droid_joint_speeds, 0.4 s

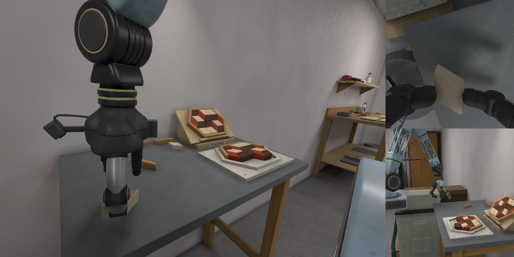R joints -34 21 -7 131 5 28 50, 480 223 77, 1 1 -100, 89 -45 1, 30, tips 0 -28 158, 30 106 171, 0 25 160, -30 104 172. Torso joints 506. Base. Camera 183 343 295, 68 -69 -24, -70 -71 7

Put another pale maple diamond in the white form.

[0.64, -0.14, 0.23, 0.22, -0.15, -0.10, -1.32, 0.90, 0.000, 0.000, 0.000, 0.000, -0.008, 0.006, 0.000, 0.000, 0.000, 0.000, -0.014, 0.005, 0.000, 0.000, 0.000, 0.000]
